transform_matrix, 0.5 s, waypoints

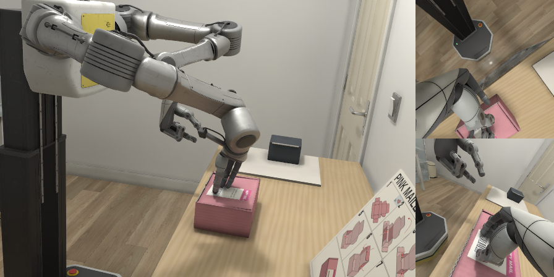R 572 -176 91, -22 0 -97, 1 100 0, 35, tips 14 25 134, 25 76 135, 6 76 135, -11 76 131. L 462 -52 173, 82 2 -57, 57 1 82, 18, tips 13 -17 134, 18 -53 135, 7 -49 68, -11 -46 60. Base. Camera 753 -1254 559, -19 94 -30, 97 23 9
right matrix: -0.975 0.013 -0.222 0.572 0.014 1.000 -0.002 -0.176 0.222 -0.005 -0.975 0.091; gripper: 0.035; thumb: 0.014 0.025 0.134; index: 0.025 0.076 0.135; middle: 0.006 0.076 0.135; ring: -0.011 0.076 0.131
left matrix: -0.020 0.571 0.821 0.462 1.000 0.012 0.016 -0.052 -0.001 0.821 -0.571 0.173; gripper: 0.018; thumb: 0.013 -0.017 0.134; index: 0.018 -0.053 0.135; middle: 0.007 -0.049 0.068; ring: -0.011 -0.046 0.060
base: 0.000 0.000 0.000

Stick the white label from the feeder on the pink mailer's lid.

right matrix: -1.000 0.012 -0.005 0.571 0.012 1.000 -0.006 -0.178 0.005 -0.006 -1.000 0.080; gripper: 0.029; thumb: 0.014 0.030 0.133; index: 0.025 0.072 0.135; middle: 0.006 0.076 0.136; ring: -0.011 0.077 0.131
left matrix: -0.023 0.571 0.821 0.461 1.000 0.011 0.020 -0.052 0.002 0.821 -0.571 0.173; thumb: 0.013 -0.016 0.134; index: 0.018 -0.054 0.135
